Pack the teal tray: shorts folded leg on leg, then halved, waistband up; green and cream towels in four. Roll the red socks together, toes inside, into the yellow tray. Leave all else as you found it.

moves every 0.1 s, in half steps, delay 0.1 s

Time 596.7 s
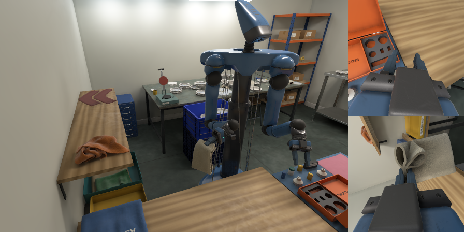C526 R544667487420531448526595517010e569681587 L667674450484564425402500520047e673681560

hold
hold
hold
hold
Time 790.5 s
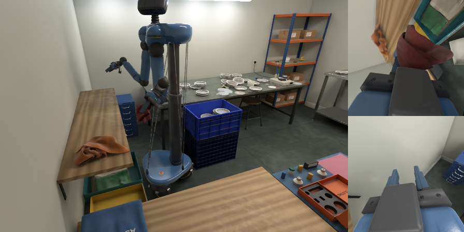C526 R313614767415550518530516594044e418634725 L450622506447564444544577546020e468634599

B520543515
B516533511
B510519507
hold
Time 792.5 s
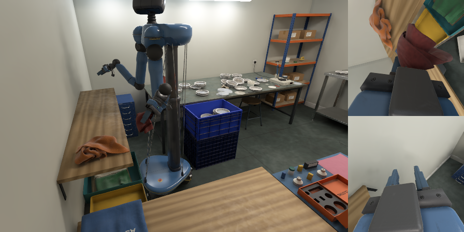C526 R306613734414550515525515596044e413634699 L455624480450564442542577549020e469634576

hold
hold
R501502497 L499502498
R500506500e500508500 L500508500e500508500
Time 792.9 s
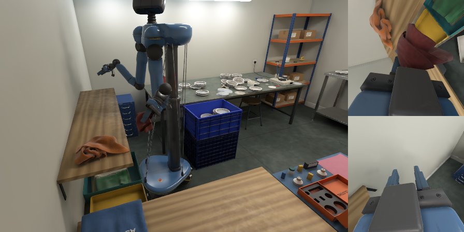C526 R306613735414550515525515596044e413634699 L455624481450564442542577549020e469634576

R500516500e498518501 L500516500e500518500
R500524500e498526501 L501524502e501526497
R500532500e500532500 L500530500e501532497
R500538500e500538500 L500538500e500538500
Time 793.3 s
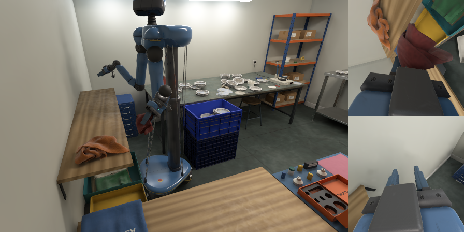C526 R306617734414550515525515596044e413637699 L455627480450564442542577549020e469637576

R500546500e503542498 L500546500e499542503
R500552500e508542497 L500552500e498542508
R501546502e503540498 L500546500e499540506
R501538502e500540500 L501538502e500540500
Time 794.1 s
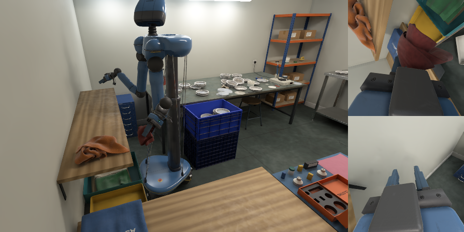C526 R306636735414550515525515596044e414655699 L455647481450564442542577549020e469655578

R500540500e500540500 L502540499e500540500
R500538500e500540500 L500538500e502540499
R500538500e498540501 L500536500e501540497
R500540500e500540500 L500538500e500540500
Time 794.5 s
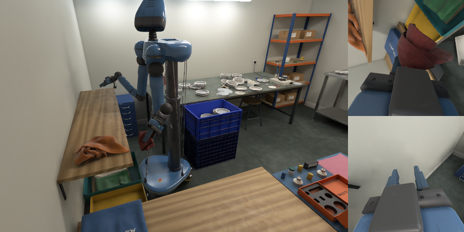C526 R306645735414550515525515596044e414664699 L455656480450564442542577549020e469664578

R500540500e500540500 L500540500e500540500
R500540500e500540500 L500542500e500540500
R500538500e500540500 L500540500e500540500
R502536499e498540501 L501536502e502540499
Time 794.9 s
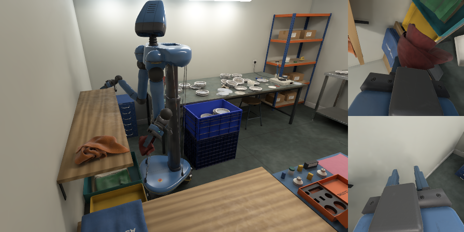C526 R306654735414550515525515596044e414673699 L455665480450564442542577549020e469673577

R503538501e500540500 L501538502e501540497
R501540502e500540500 L500540500e500540500
R500540500e500540500 L500540500e500540500
R500540500e500540500 L500538500e500540500
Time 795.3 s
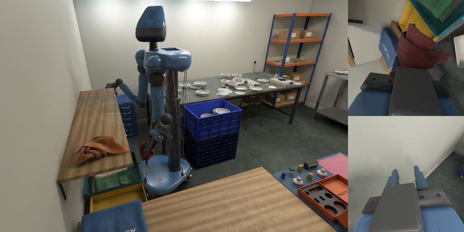C526 R306663735414550515525515596044e414682699 L455673480450564442542577549020e469682577

R500538500e498540501 L500538500e501540497
R500542500e500540500 L500542500e500540500
R500540500e500540500 L500540500e500540500
R500538500e500540500 L500538500e500540500
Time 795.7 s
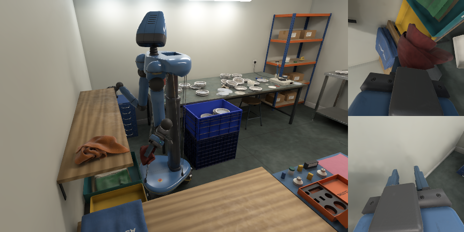C526 R306672735414550515525515596044e414691699 L455682480450564442542577549020e469691577

R500538500e498540501 L500538500e501540497
R500538500e498540501 L500536500e501540497
R500532500e495540503 L500532500e501540494
R500524500e493534504 L501524502e503534493
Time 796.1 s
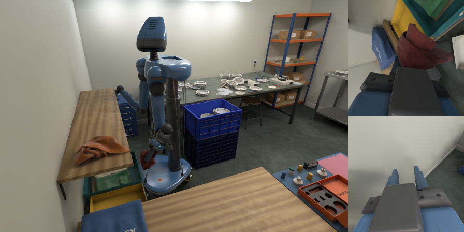C526 R306681735414550515525515596044e414700699 L455691480450564442542577549020e469700577

R500516500e495522503 L501516502e502522496
L502508499
hold
hold
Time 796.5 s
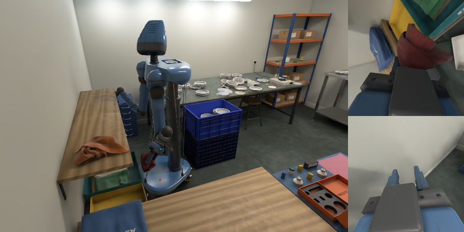C526 R306684735414550515525515596044e413705699 L455695480450564442542577549020e469705576

hold
hold
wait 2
L495502492500502500500
L490502480502504499500
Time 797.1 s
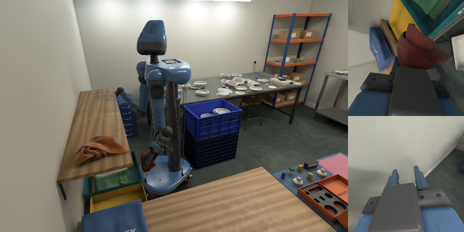C526 R306685735414550515525515596044e413705699 L455695480450564442542577549020e469705576

L484504468503506498500
L480506461502506496500
L476508459501506497500
L472510461502508499500
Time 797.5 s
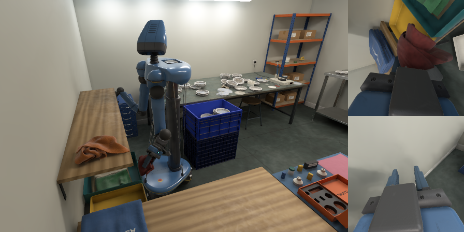C526 R306685734414550515525515596044e413705699 L451696473448566446546575548020e469703570

L472510463503508498500
L472510463502508496500
L468510466502508496500
L468512468502506496500
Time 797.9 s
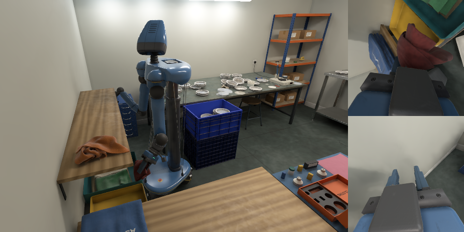C526 R306685735414550515525515596044e413705699 L445699464446568450550573546020e469701562

L464514471502506499500
L464514471502508499500
L464514473501508497500
L463514476501506497500
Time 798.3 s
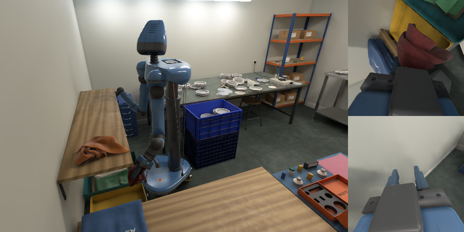C526 R306685735414550515525515596044e413705699 L437702457444569455554572544020e467699555

L469514482502504499500
L478508488502504499500
L490504495
hold
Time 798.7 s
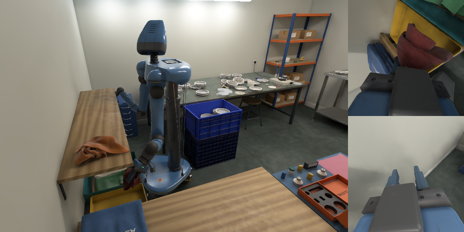C526 R306685735414550515525515596044e413705699 L431704453444571457556571543020e465697551

hold
hold
hold
L502500499
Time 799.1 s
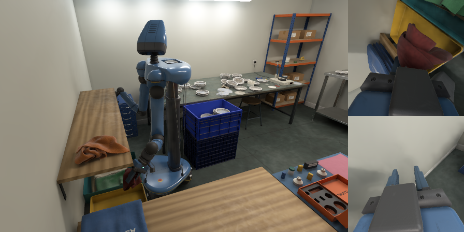C526 R306685735414550515525515596044e413705699 L431704453443570457556571543020e465697551

hold
hold
hold
hold
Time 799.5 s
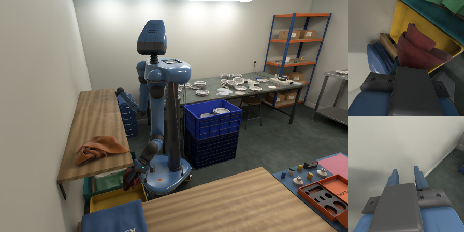C526 R306685735414550515525515596044e413705699 L431705453443570457556571543020e465697551

hold
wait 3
L492500495
L482502487
L474504481500502500500
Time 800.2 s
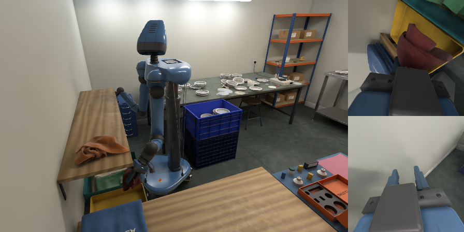C526 R306685735414550515525515596044e413705699 L430705452443570457556571543020e465697551

L467506478498502501500
L463508476498502501500
L462506477
L463506476498502501500
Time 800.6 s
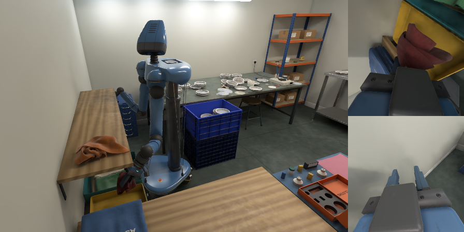C526 R306685735414550515525515596044e413705699 L422706447442570458556572541020e462695547

L463508476
L463508476498502501500
L463508479498504501500
L463506479
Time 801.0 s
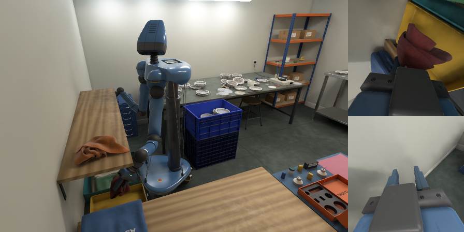C526 R306685735414550515525515596044e413705699 L414708442441569458556573540020e459692543

L463506479500502500500
L462506477
L462506477498502501500
L463506479
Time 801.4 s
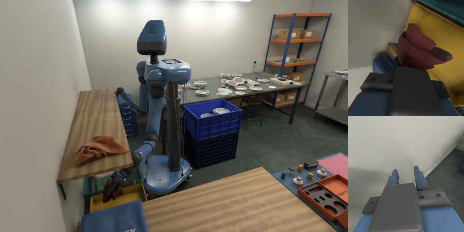C526 R306685735414550515525515596044e413705699 L405710437440568459557573538020e456688538

L463506479
L463506479500502500500
L463506479
L463510479498502501500
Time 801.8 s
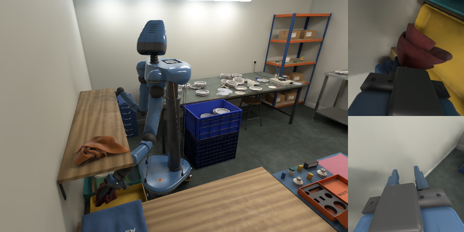C526 R306685735414550515525515596044e413705699 L397712432439568459557573537020e452684533

L465514479498502501500
L480526487500502500500
L493536493502502499500
L501532497501500497500
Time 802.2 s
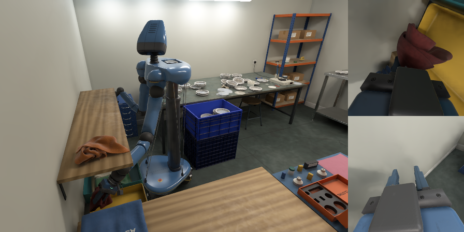C526 R306685735414550515525515596044e413705699 L391716428438568460557574536020e448679529

L502524499501500497500
hold
L500502500
hold
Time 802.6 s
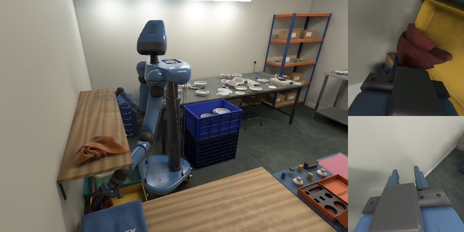C526 R306685735414550515525515596044e413705699 L391721428439568461558573537020e448678528

hold
hold
hold
hold
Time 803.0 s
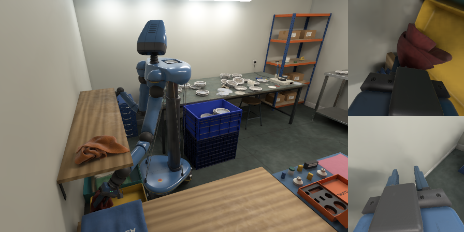C526 R306685735414550515525515596044e413705699 L391721427439568461558573537020e448678528

hold
L501504502
L505510504
L507516507502500499500
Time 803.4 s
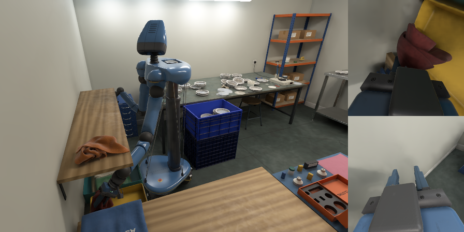C526 R306685735414550515525515596044e413705699 L391722428439568461558573537020e448678528

L510520508
L513520509501500497500
L515518509
L516514511502500499500
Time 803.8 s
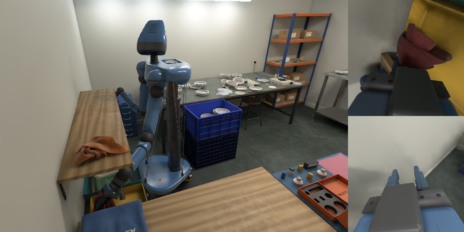C526 R306685735414550515525515596044e413705699 L393726429439569461559572537020e449680529

L519512511502500499500
L520512513
L519510511501500497500
L519510511
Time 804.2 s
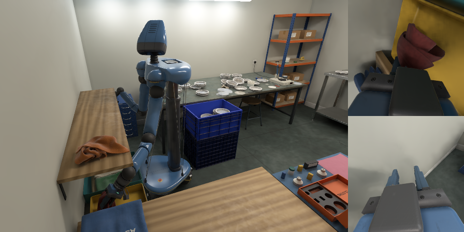C526 R306685735414550515525515596044e413705699 L398729432440570461559571538020e451683532

L519510511
L520510513502500499500
L520510513
L521510510
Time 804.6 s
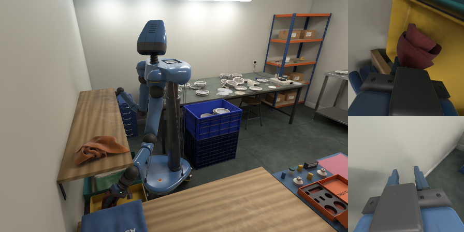C526 R306685735414550515525515596044e413705699 L402731435441571462560570538020e453686535

L519510511
L520508513501500497500
L520508513
L520508513
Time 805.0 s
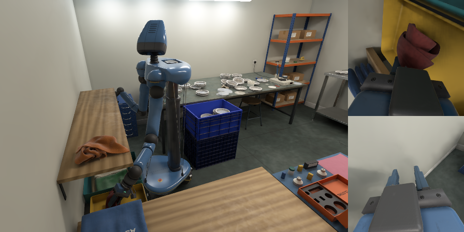C526 R306685735414550515525515596044e413705699 L406733437442572462560570539020e455688538

L520510513
L519508511
L519508511
L515504509
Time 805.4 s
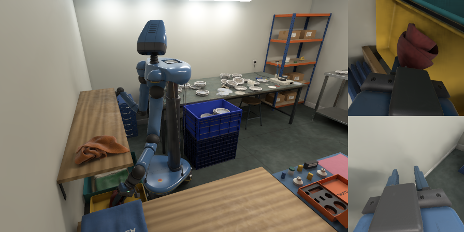C526 R306685735414550515525515596044e413705699 L411735440442572462561570539020e457691541

L512502507
L508502505
hold
hold
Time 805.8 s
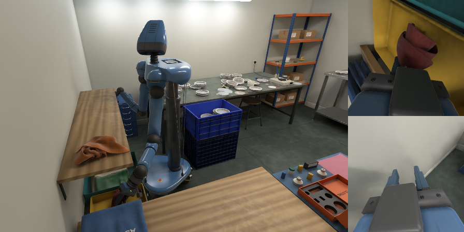C526 R306685735414550515525515596044e413705699 L413736442442572462560570539020e458692543

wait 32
L501500502
L501502502
L504504502
L504504502
L504504502
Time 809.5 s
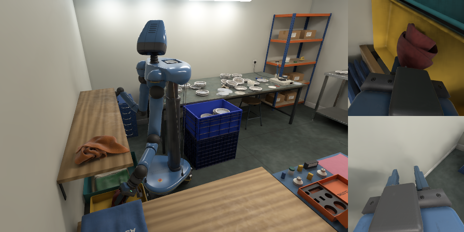C526 R306685735414550515525515596044e413705699 L413736442442572462561570539020e458692543

L506502501500500500524
L503500501
L499496498500500500533
L496494498
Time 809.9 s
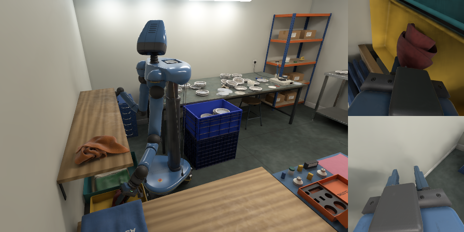C526 R306685735414550515525515596044e413705699 L414737442441572462560570539020e459692544

L496494498502500499526
L496494498
L496498500500500500506
R500500500 L494496499
